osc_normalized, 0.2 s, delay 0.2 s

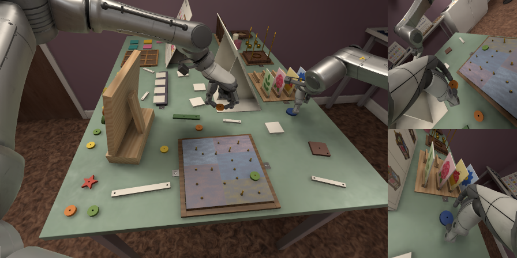R 801 -260 33, 0 0 -100, 97 -26 0, 33, tips 14 17 124, 16 85 126, 7 47 80, -11 44 71. L 625 36 120, 0 1 -100, 1 100 1, 12, tips 17 -32 122, 18 -72 123, 7 -48 70, -11 -46 62. Base. Head 12 46. Camera 136 17 515, 68 15 -72, 21 -98 0

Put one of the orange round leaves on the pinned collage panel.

[0.000, 0.000, 0.000, 0.000, 0.000, 0.000, 0.38, 0.000, 0.000, 0.000, 0.000, 0.000, 0.000, 0.000, 0.000, 0.000, 0.000, 0.000, 0.000, -0.164, -0.221, -0.101, 0.011, 0.002, -0.086, 1.00, 0.000, 0.000, 0.000, 0.000, 0.000, 0.000, 0.000, 0.000, 0.000, 0.000, 0.000, 0.000, 0.000, 0.000, 0.000, 0.000, 0.000]
